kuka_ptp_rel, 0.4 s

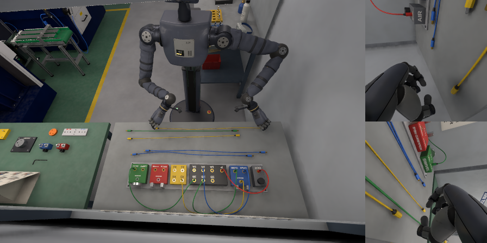R joints 20 17 -51 107 -33 -100 30, 495 -174 78, 10 -64 -76, 99 -1 14, 10, tips 18 30 107, 18 65 108, 6 43 74, -10 40 66, -21 39 60. L joints 6 81 -47 113 -2 -73 55, 395 568 80, -10 76 -64, -99 -13 0, 10, tips 18 -29 107, 17 -65 108, 6 -43 74, -10 -40 66, -21 -39 60. Torso joints 805. Base. Camera 975 195 1053, -47 -15 -87, -18 98 -8

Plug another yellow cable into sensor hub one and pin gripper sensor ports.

R: PTP_REL {A1 1.59, A2 0.92, A3 -5.11, A4 -4.68, A5 0.60, A6 1.59, A7 -7.29}
R: GRIP(9.9)
L: PTP_REL {A1 -1.93, A2 -1.04, A3 -1.14, A4 -4.09, A5 -2.88, A6 3.37, A7 2.88}
